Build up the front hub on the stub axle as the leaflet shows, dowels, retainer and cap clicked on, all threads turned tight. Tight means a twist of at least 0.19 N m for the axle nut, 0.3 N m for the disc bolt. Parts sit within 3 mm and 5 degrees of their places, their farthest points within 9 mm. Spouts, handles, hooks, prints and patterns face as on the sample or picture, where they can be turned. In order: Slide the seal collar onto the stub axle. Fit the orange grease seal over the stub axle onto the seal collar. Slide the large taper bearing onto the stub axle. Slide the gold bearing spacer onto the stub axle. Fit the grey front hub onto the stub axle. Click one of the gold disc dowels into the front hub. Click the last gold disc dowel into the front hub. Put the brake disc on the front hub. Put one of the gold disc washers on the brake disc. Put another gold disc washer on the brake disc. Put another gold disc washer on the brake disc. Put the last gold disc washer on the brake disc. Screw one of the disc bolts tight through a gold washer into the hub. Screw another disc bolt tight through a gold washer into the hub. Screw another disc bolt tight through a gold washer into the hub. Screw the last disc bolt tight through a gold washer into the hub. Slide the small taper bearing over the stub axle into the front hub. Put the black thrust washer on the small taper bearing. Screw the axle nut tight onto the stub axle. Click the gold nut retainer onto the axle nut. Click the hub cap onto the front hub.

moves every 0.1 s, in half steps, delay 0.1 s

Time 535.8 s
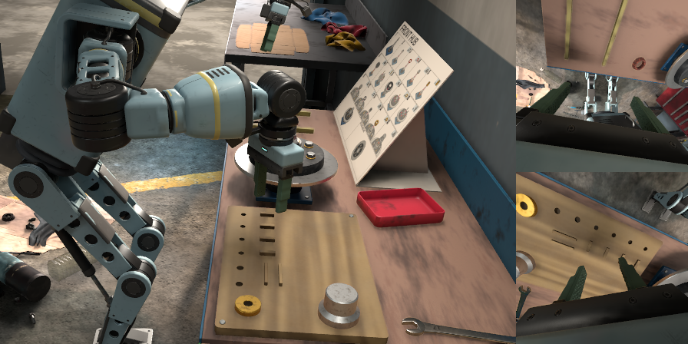C527 R516645493499600500441500580059e442594469 L515617671476593472507473404110e479581743

R482528396
R482530396
R483530398
R484528400
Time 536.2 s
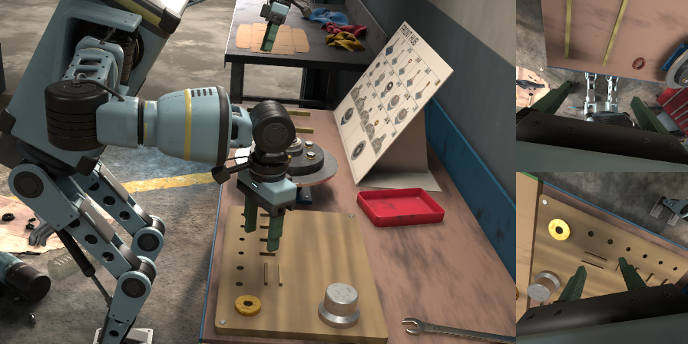C527 R512651470499600500441500580059e435594468 L515617671476593472507473404110e479581742

R486526406
R488520426
R491514448
R496508474
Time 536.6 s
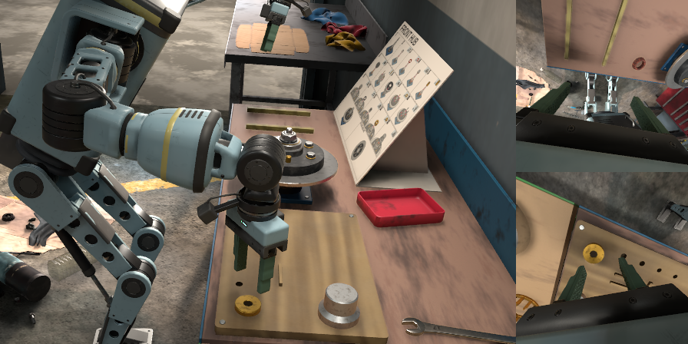C527 R509657450499600500441499581059e434594468 L515617671476593472507473404110e479581742

hold
hold
hold
hold
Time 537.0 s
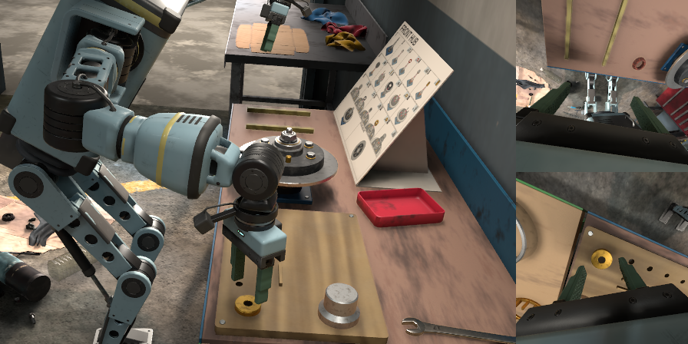C527 R509658447499600500441499580059e434594468 L515617671476593472507473404110e479581742

hold
R502498499
hold
R502498499
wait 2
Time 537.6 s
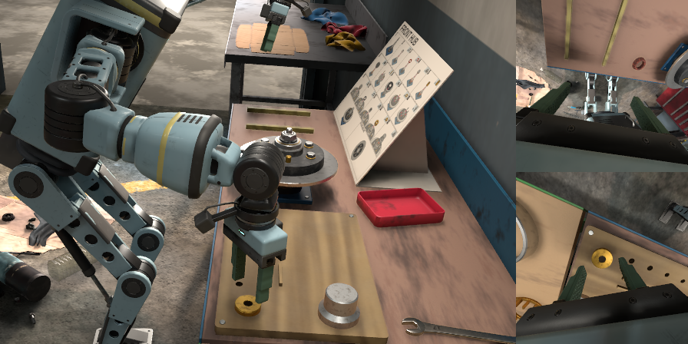C527 R509658447499600500441500581059e434594468 L515617671476593472507473404110e479581742

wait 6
R498502501
hold
hold
hold
R500518500500500500496
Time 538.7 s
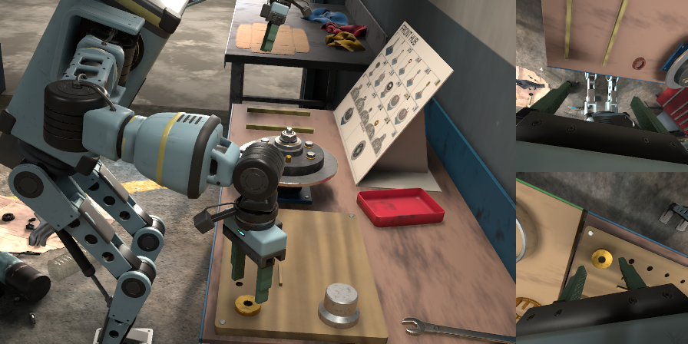C527 R509658447499600500441500581059e434594468 L515617671476593472507473404110e479581742

R501534502
R501538502
R500532500
R500522500
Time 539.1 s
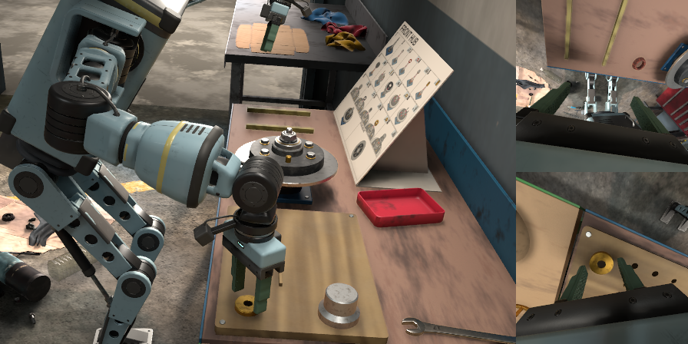C527 R509665447499600500441499581055e435595468 L515617671476593472507473404110e479581742

R500514500
hold
hold
R500500500500500500460
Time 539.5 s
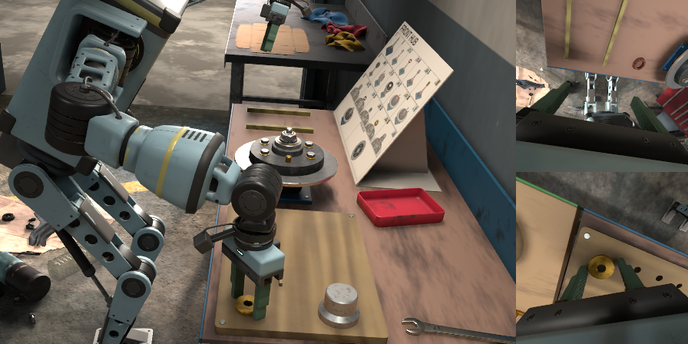C527 R509668447499600500441499581055e436596468 L515617671476593472507473404110e479581742

R500500500500500500460
R500500500500500500460
R500500500500500500490
R500500500500500500490
R500500500500500500490
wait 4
R499476504500498500500
